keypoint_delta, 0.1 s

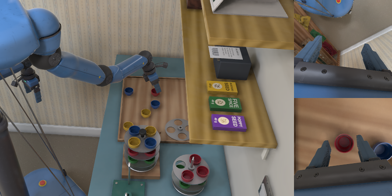R 105 1179 1466, 32 94 11, 34 0 -94, 62. L -551 1179 1357, 1 100 0, -70 0 72, 94. Base. Camera 2085, 3 65 76, 100 -5 0

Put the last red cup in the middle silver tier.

R501518499 L500500500 B500500500
